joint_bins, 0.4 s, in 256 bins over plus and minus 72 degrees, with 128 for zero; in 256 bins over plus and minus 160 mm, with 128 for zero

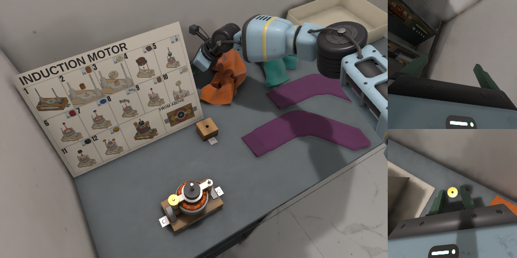R joints 97 78 -93 56 -68 34 -19, 534 -733 844, 59 -11 -80, -20 -98 -1, 36. L joints -37 7 -8 127 -1 -25 0, 172 197 651, 63 -16 -76, 18 98 -6, 110. Torso joints 415. Base. Camera 411 -63 1507, 8 -54 -84, -99 -15 0

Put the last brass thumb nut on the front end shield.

127 127 128 127 129 128 127 84 128 128 128 128 128 128 128 255 128 128 128 128
